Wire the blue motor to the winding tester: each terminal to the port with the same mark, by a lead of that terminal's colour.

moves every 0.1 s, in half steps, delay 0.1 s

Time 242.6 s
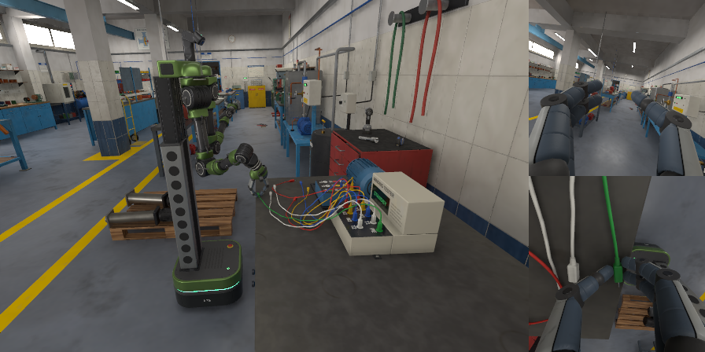C521 R488646569497600507404499472010t500487646i512514647m488515647e415623615 L427553849476458588597489521040t500529646i512472647m488472646e403623725

Rt500504498i500497499m500498499
Rt500511495i500491497m500492497
Rt500519491i500486494m500487494
Rt500520490i500484493m500485493
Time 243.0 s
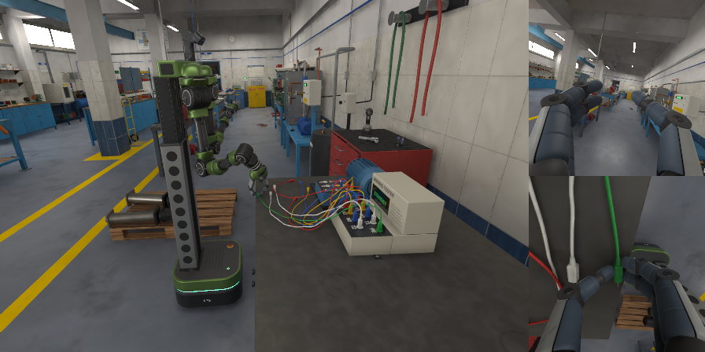C521 R488646569497600507404499472007t500490644i512514646m488514646e415623615 L427553849476458588597489521040t500529646i512472647m488472646e403623725

R500502500t500518491
hold
hold
R498484501494496492500
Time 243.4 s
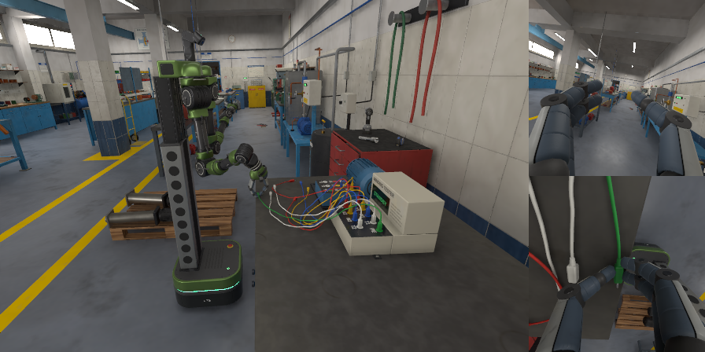C521 R488646569496600507404499472006t500490644i512513646m488513646e415623615 L427553849476458588597489521040t500529646i512472647m488472646e403623725

R501464502485492484500
R506432501470484467500t500515493i500487495m500487495
R512406499458474454500t500511495i500489496m500490496
R526394495449466446500
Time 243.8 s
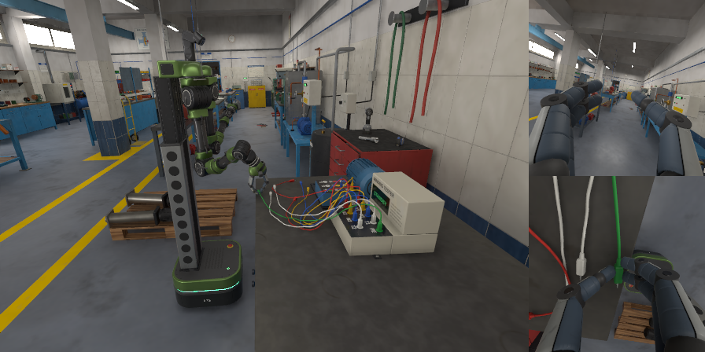C521 R490638569511599495407508465006t500490644i512513646m488513646e412623618 L427553848476458588597489521040t500529646i512472647m488472646e403623725

R542394489444462442500
R561404482442460443500t500513494i500487495m500488495
R576414478441460444500t500515493i500486495m500486495
R591422471440460447500t500517492i500484494m500485494
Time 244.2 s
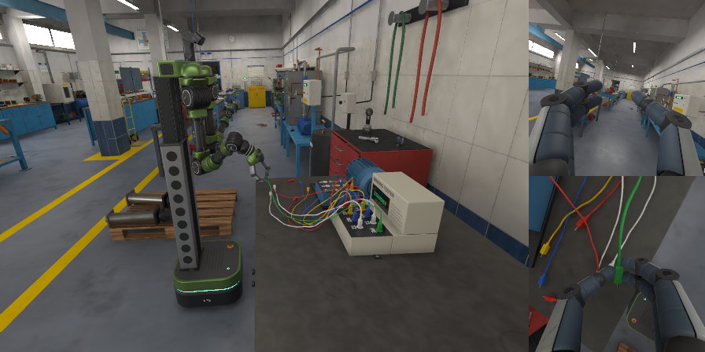C521 R499622566544585471422520442006t500490644i512513646m488513646e408623622 L427553849476458588597489521040t500529646i512472647m488472646e403623725

R603432467440462447500
R615442463440464447500m500485493
R624452462442468449500
R633466457441474452500
